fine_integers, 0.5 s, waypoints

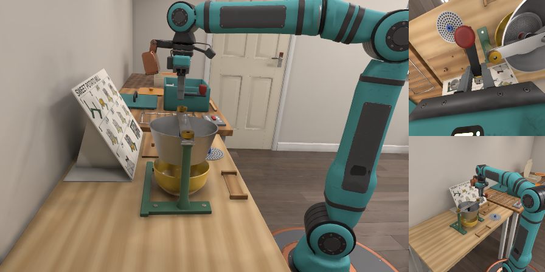R 553 -171 237, 0 0 -100, 7 100 0, 21. Camera 575 724 425, -11 -93 -34, -99 9 8
55311,-17067,23702,-1167,-31365,-7,2070

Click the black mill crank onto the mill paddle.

54970,-10616,25781,9251,-29992,-122,0
